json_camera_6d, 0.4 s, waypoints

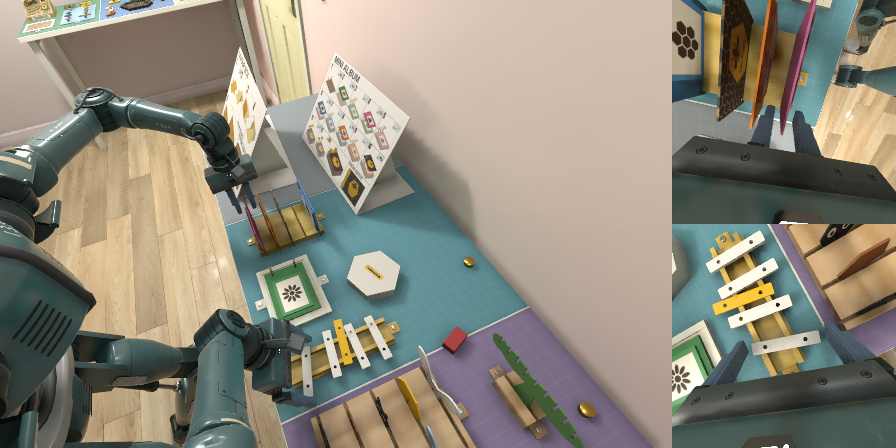R -55 271 677, 56 50 66, 12 74 -66, 107. L -226 -46 906, 19 74 64, -91 38 -16, 26. Base. Camera 711, -7 -66 -75
{"right": {"position": [-0.055, 0.271, 0.677], "rotation": [0.822, -0.448, -0.351, 0.119, 0.739, -0.663], "gripper": 0.107}, "left": {"position": [-0.226, -0.046, 0.906], "rotation": [0.357, 0.556, -0.751, -0.914, 0.375, -0.157], "gripper": 0.026}, "base": [0.000, 0.000, 0.000]}

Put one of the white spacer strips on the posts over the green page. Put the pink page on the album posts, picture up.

{"right": {"position": [-0.055, 0.271, 0.677], "rotation": [0.822, -0.448, -0.351, 0.120, 0.739, -0.663], "gripper": 0.107}, "left": {"position": [-0.225, -0.042, 0.911], "rotation": [0.357, 0.556, -0.751, -0.913, 0.376, -0.156], "gripper": 0.026}, "base": [0.000, 0.000, 0.000]}
